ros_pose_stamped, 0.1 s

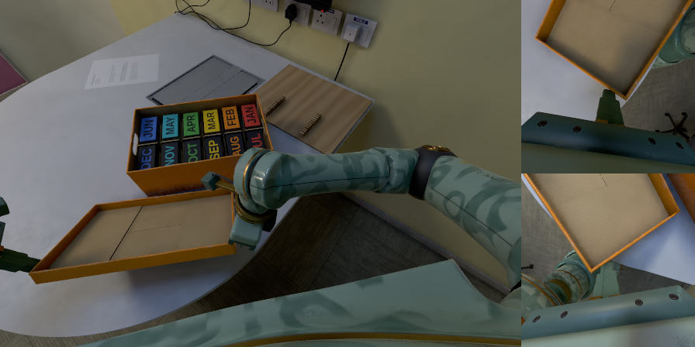R 289 -5 144, -4 25 -97, 91 -38 -13, 0. L 311 409 143, -7 -23 -97, -95 -28 14, 0. Base. Head -11 57. Camera 128 -14 626, 53 -11 -84, -20 -98 0
right_pose: {position: {x: 0.2894, y: -0.0046, z: 0.1435}, orientation: {x: -0.830, y: -0.544, z: -0.053, w: 0.114}}
right_gripper: {position: 0.0000}
left_pose: {position: {x: 0.3110, y: 0.4091, z: 0.1429}, orientation: {x: 0.799, y: -0.589, z: 0.038, w: 0.114}}
left_gripper: {position: 0.0000}
base: {forward: 0.0000, left: 0.0000, turn_left: 0.000}
head: {pan: -0.199, tilt: 1.001}

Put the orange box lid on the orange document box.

right_pose: {position: {x: 0.3094, y: -0.0034, z: 0.1941}, orientation: {x: -0.829, y: -0.544, z: -0.054, w: 0.117}}
left_pose: {position: {x: 0.3310, y: 0.4055, z: 0.1934}, orientation: {x: 0.797, y: -0.590, z: 0.041, w: 0.119}}
base: {forward: -0.0001, left: 0.0001, turn_left: 0.000}
